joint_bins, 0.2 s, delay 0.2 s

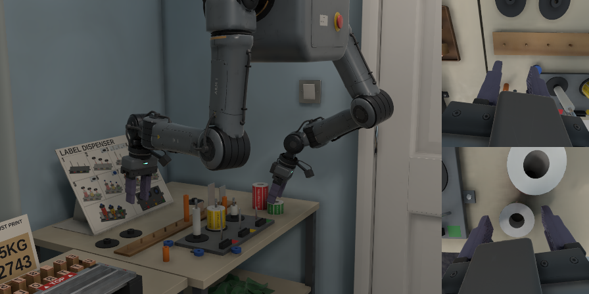R joints -34 0 30 103 -41 -46 4, 236 -375 840, 34 6 -94, 17 -99 0, 76. L joints -2 4 -19 100 -3 -89 12, 425 133 939, 14 0 -99, -17 -98 -2, 40. Torso joints 632. Base. Camera -547 1247 1347, 52 -84 -18, -85 -52 -2

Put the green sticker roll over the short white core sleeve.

131 130 124 117 137 134 121 99 128 128 128 128 128 128 128 109 128 128 128 128
